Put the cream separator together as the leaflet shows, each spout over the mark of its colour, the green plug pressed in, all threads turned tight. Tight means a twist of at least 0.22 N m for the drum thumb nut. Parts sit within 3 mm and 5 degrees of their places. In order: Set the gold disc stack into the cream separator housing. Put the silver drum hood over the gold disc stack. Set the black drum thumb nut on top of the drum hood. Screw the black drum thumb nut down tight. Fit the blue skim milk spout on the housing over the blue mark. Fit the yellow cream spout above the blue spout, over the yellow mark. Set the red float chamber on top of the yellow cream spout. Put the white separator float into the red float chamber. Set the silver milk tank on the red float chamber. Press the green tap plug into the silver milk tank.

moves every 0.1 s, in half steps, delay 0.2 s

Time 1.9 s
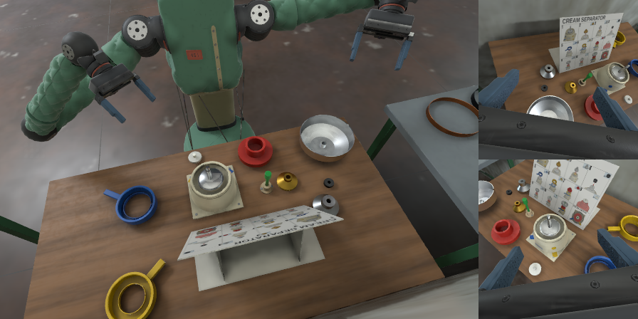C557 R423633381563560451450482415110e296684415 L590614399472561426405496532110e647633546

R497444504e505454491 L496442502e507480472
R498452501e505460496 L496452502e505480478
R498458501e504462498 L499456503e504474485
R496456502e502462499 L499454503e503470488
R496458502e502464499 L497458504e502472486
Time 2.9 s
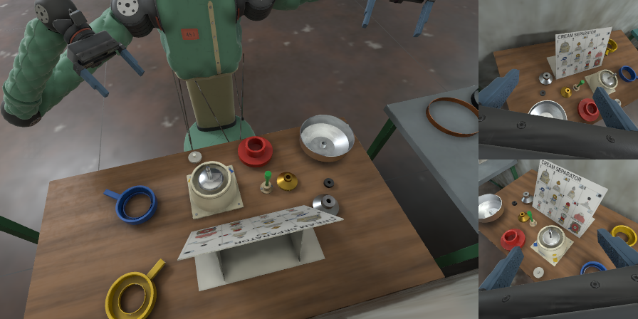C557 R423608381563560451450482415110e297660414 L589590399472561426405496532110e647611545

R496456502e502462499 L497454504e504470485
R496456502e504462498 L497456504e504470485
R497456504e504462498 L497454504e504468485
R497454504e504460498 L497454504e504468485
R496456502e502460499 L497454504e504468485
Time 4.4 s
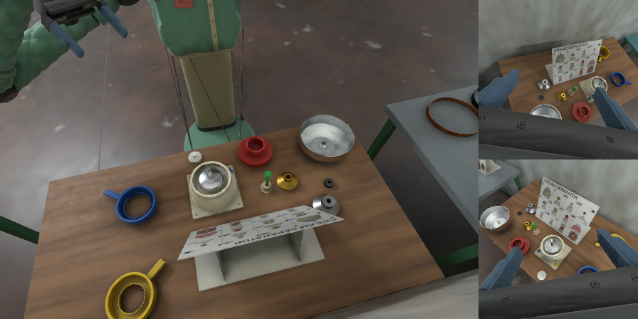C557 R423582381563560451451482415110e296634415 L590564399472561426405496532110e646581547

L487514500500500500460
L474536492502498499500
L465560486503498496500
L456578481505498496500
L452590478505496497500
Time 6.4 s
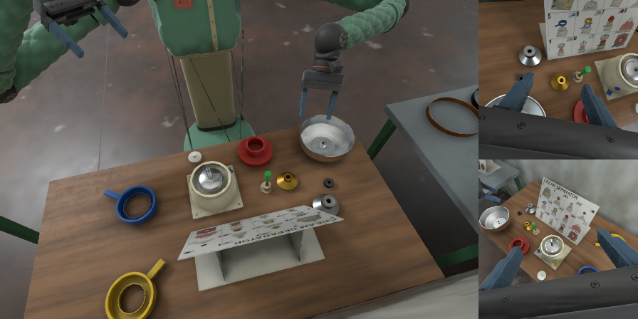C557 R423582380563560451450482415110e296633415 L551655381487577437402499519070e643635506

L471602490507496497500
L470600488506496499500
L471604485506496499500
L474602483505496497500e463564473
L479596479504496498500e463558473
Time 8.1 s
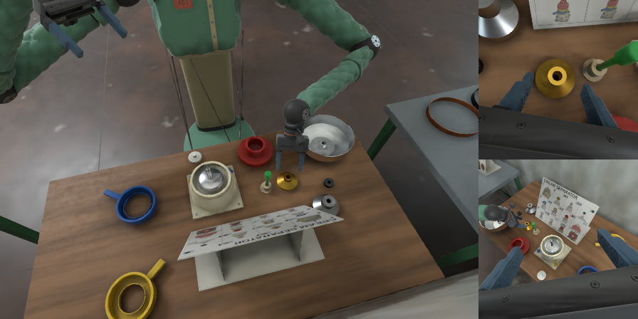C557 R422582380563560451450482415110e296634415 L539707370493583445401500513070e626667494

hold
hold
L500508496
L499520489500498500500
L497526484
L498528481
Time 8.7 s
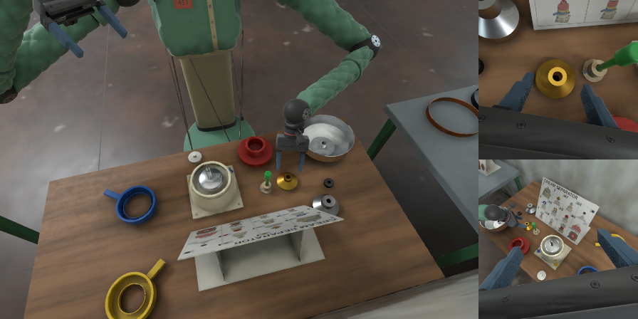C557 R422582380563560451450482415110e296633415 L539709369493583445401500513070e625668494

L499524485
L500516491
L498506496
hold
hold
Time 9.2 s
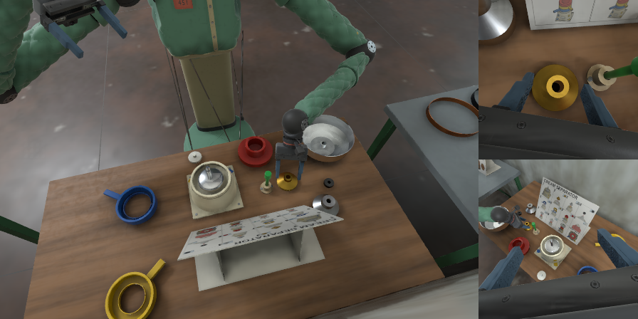C557 R422582380563560451450482415110e296633415 L538715365494583445401500512070e623672492

L501498502500500500460
L501498502500500500460
L501498502500500500460
L501498502500500500460
L501498502500500500462
hold
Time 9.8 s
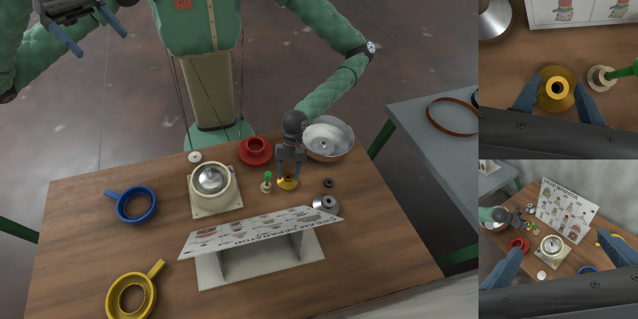C557 R422582380563560451450482415110e296633415 L538715365494583445401500512032e623672492

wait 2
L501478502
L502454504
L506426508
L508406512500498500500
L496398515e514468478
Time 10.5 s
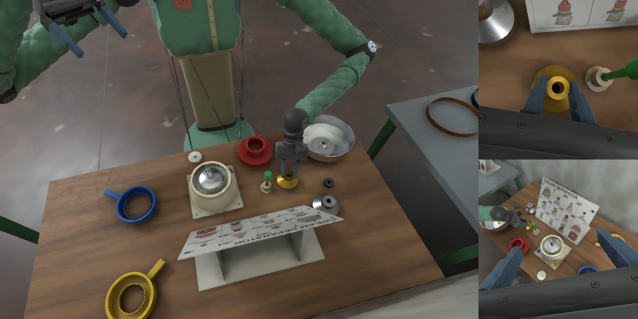C557 R423582380563560451450482415110e296633415 L539709365494583445401500512031e625669491

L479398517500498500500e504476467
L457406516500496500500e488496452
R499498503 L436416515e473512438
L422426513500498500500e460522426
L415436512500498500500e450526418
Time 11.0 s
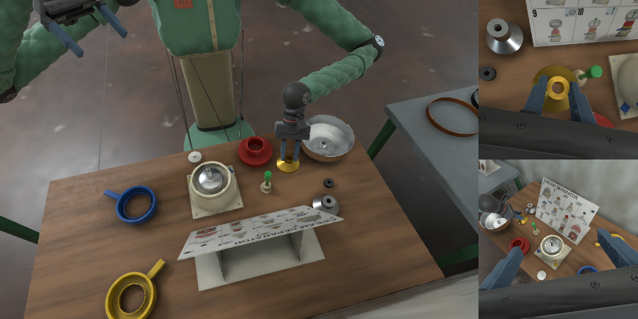C557 R423582381563560451450482415110e296633415 L533684369495583445400500509031e624664482

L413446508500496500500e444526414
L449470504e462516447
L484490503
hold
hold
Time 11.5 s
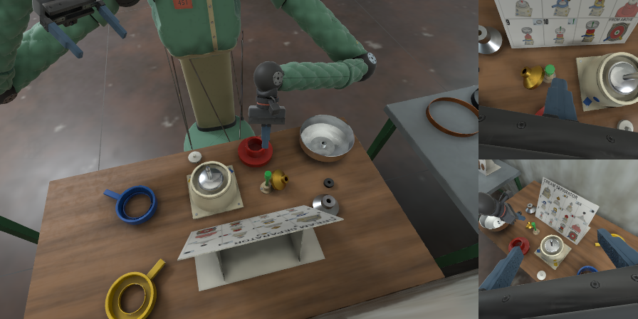C557 R422582380563560451451483415110e296633415 L515671370496583445400500507000e615669467

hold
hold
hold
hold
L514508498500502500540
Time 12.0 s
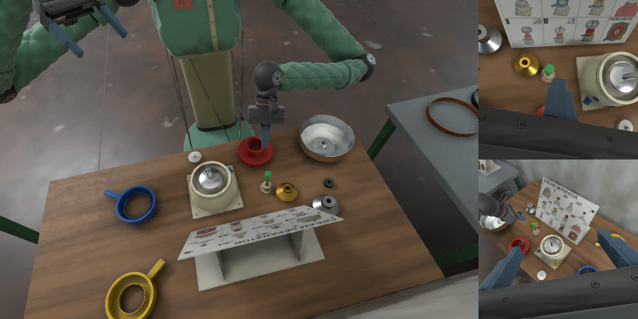C557 R422582380563560451450482415110e296633415 L515671370496583445400500507000e615669466

L529520491500504500540
L543536484500508500540
L552550480498510501537
L560558478498512501500
L563564479498516501500
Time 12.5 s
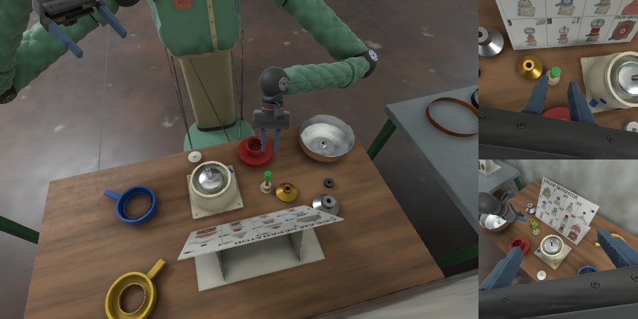C557 R422582380563560451450482415110e296633415 L522677367494584445401500512050e620667475

L560566482498516501500
L555572485500514500500
L539574484500512500500
L518570482498510501500
L507556481498508501500
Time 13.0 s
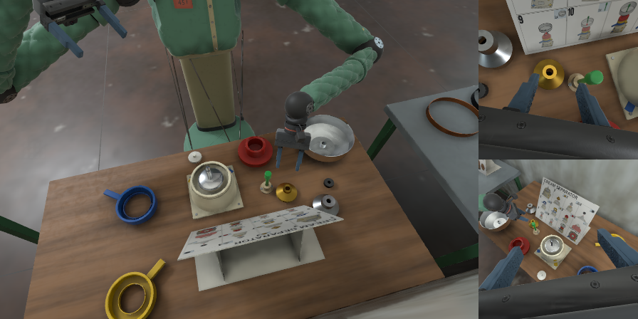C557 R422582381563560451450482415110e296633415 L537696362486583446403500525055e626664487

L498534486
L497514493
hold
hold
hold
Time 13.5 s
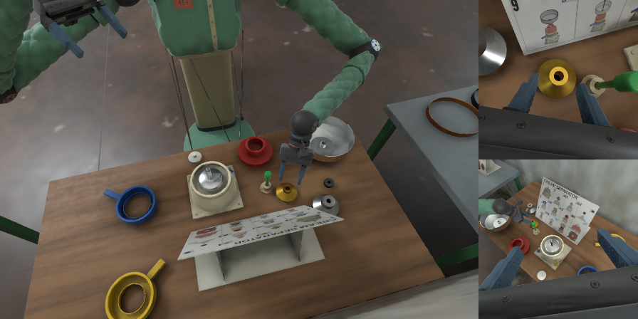C557 R422582380563560451450482415110e296633415 L538708358483583447404500529055e624667487

hold
L497508495
L494518487
L492524484
L494526483e483512479
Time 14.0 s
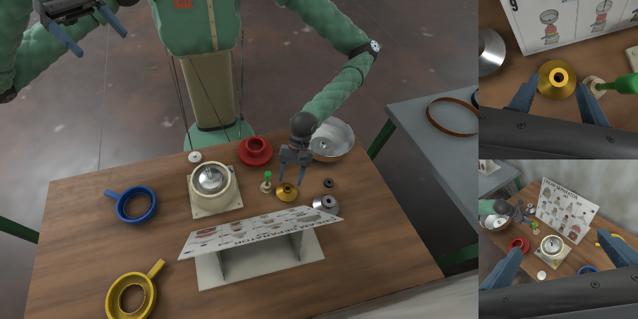C557 R422582381563560451450482415110e296633415 L537710356483583447404500529055e623669486

L494522487
L498514490
L498506496
hold
hold
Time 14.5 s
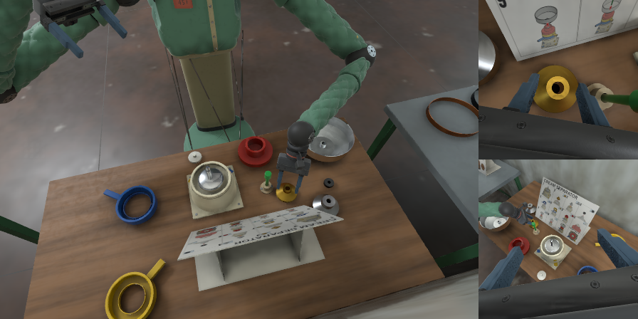C557 R422582380563560451450482415110e296633415 L536715353483583447404500529055e620671484

L501498502500500500460
L501498502500500500460
L501496502500500500460
L501498502500500500468
L501498502
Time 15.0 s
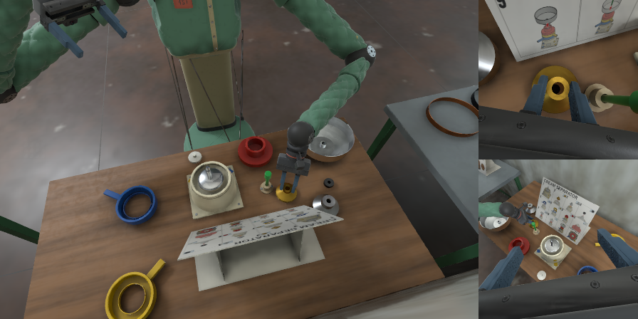C557 R422582380563560451450482415110e296633415 L536715353484583446404500529031e620671484

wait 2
L501478502
L503456501
L512430497500498500500
L516412492500494500500
L510400489500494500500
L497398488500494500500
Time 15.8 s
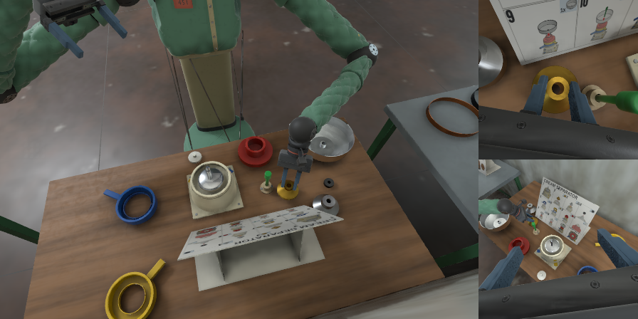C557 R422582380563560451450482415110e296633415 L538705352484583447404500528031e623666482

L471408490500492500500
L442416494498492501500
L423434501499492498500
L410442505499492498500e450514422
L404450508498490501500
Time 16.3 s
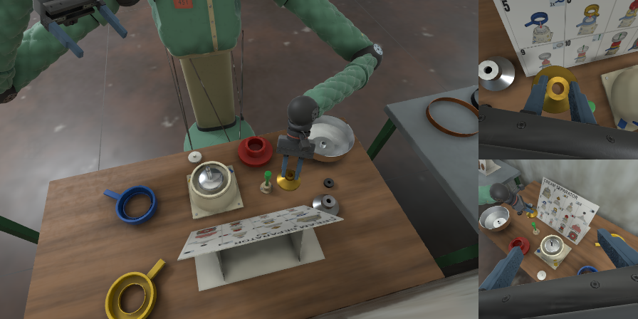C557 R422582380563560451450482415110e296633415 L530681349488583445402500521031e618665468

L405458510498490501500
L405464510500492500500
L401466511500492500500
L400470514500492500500
L402472518500492500500e425510430
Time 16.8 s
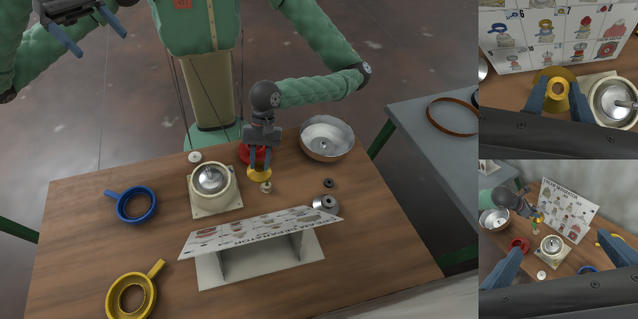C557 R422582380563560451450482415110e296633415 L504669351493583444401500513031e601670448

L404476521498492501500e447474426
L405482523498494501500e466440419
L411494522501496502500e469432422
L424506518501496502500e470442437
L454514511e479460461
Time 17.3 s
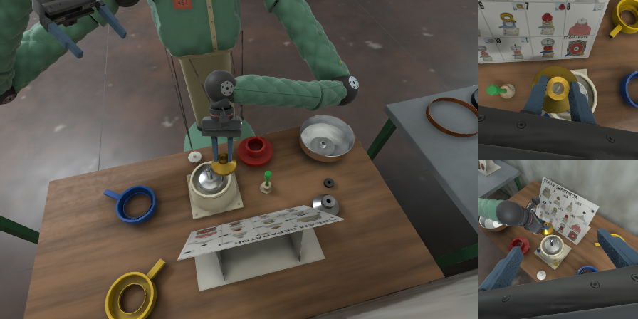C557 R422582380563560451450482415110e296633415 L477664355497582443400501505031e587661427

L479514503e491478482
L495508503e497492493
L502500504500500500500e496500497
Le497502499
hold
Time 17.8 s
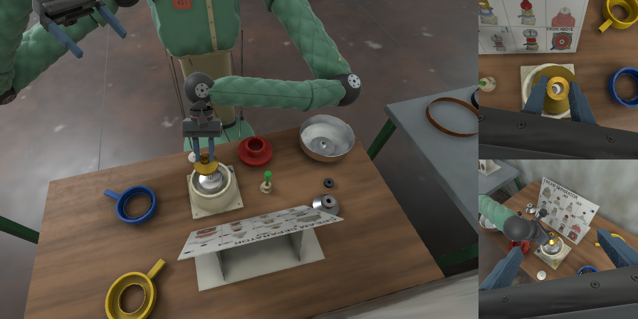C557 R422582380563560451450482415110e296633415 L467668356498582443400500504031e585655421

L501498502
L501502502
L501508502503498501500
L502516504
L502524504
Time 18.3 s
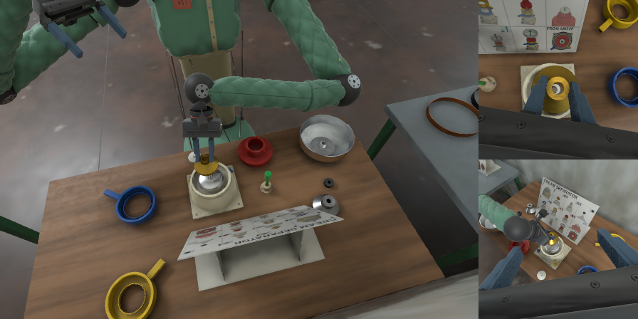C557 R422582380563560451450482415110e296633415 L467668356498583444400500504031e585656422

L501534502
L501540502
L502548504
L502554504
L501544502
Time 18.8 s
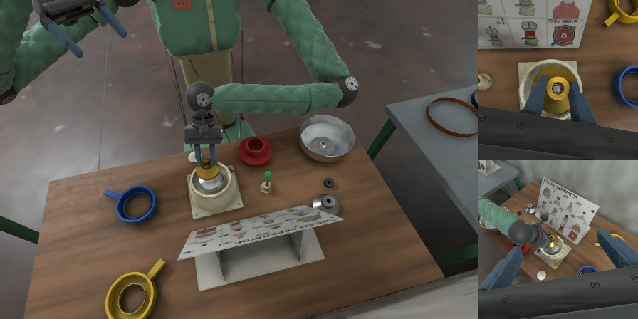C557 R422582381563560451450482415110e296633415 L467678356499583445400500503031e585661425

L501532502
L501522502
L502514504
hold
hold
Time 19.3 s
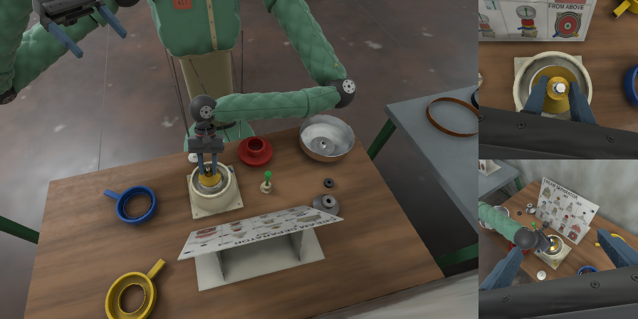C557 R422582380563560451450482415110e296633415 L467689356498583444400500503031e585665428

L501500502
hold
L501500502500500500519
hold
hold
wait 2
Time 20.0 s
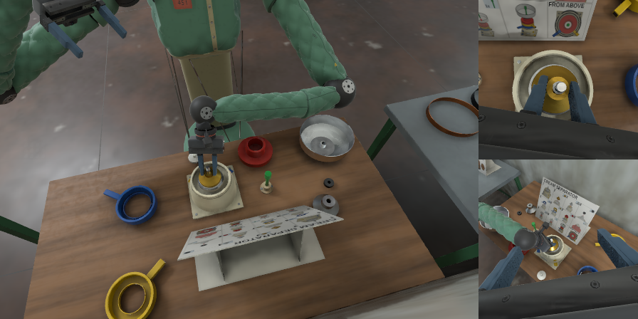C557 R422582380563560451450482415110e296633415 L467689356498583444400500503043e585665428

hold
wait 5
L504498503
hold
hold
hold
